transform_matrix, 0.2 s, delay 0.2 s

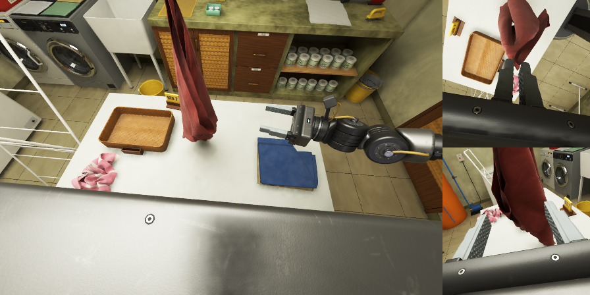R 426 -104 434, 25 96 -9, 97 -26 -1, 72. L 509 141 702, 0 0 -100, -98 -18 0, 9. Base. Head 5 62. Camera 115 5 815, 47 4 -88, 9 -100 0
right matrix: 0.035 0.967 0.254 0.426 0.080 -0.256 0.963 -0.104 0.996 -0.013 -0.086 0.434; gripper: 0.072
left matrix: 0.181 -0.983 -0.003 0.509 -0.983 -0.181 0.001 0.141 -0.001 0.003 -1.000 0.702; gripper: 0.009
base: 0.000 0.000 0.000
head: 0.086 1.083

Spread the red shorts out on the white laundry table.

right matrix: 0.068 0.900 0.431 0.402 0.110 -0.436 0.893 -0.043 0.992 -0.013 -0.129 0.409; gripper: 0.067
left matrix: 0.182 -0.983 -0.002 0.509 -0.983 -0.182 0.001 0.141 -0.001 0.002 -1.000 0.703; gripper: 0.005
head: 0.084 1.083
